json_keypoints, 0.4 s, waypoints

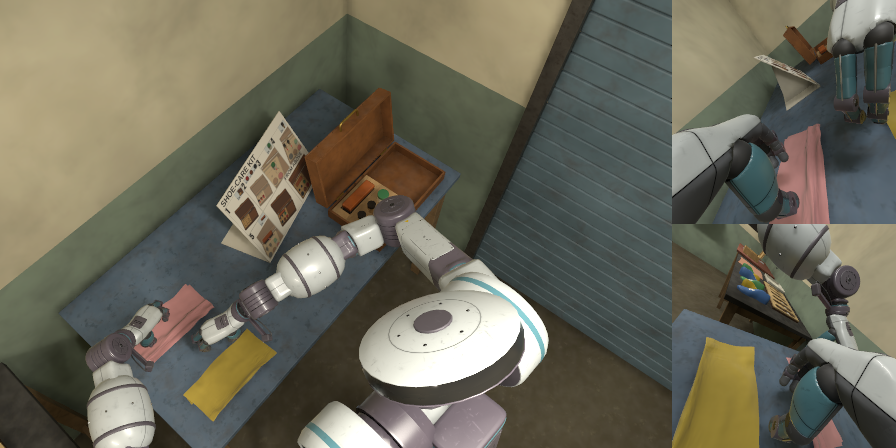R 574 185 86, 16 9 -98, 42 90 15, 50, tips 22 23 153, 30 93 155, 6 93 155. L 736 292 86, 17 -8 -98, -48 86 -15, 51, tips 22 -22 153, 30 -93 155, 6 -93 155. Base. Camera -43 298 1608, 37 -36 -85, -70 -71 0
{"right": {"points": [555.0, 174.7, 203.5, 559.7, 153.4, 80.4, 588.8, 216.3, 90.6], "thumb": [21.7, 22.6, 153.2], "index": [30.0, 93.3, 154.6], "middle": [5.5, 92.8, 154.6]}, "left": {"points": [716.2, 301.4, 203.5, 719.2, 322.8, 80.3, 753.1, 261.9, 90.7], "thumb": [21.8, -22.4, 152.9], "index": [29.8, -93.3, 154.9], "middle": [6.0, -93.4, 154.6]}, "base": [0.0, 0.0, 0.000]}

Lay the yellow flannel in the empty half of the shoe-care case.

{"right": {"points": [505.7, 206.0, 212.2, 508.1, 172.5, 91.7, 505.5, 243.0, 92.8], "thumb": [21.5, 22.5, 153.3], "index": [29.9, 92.7, 154.5]}, "left": {"points": [763.0, 256.3, 213.5, 762.6, 290.0, 93.0, 767.7, 219.5, 94.0], "thumb": [21.9, -21.6, 153.4], "middle": [6.0, -92.6, 154.5]}, "base": [0.0, -0.1, 0.000]}
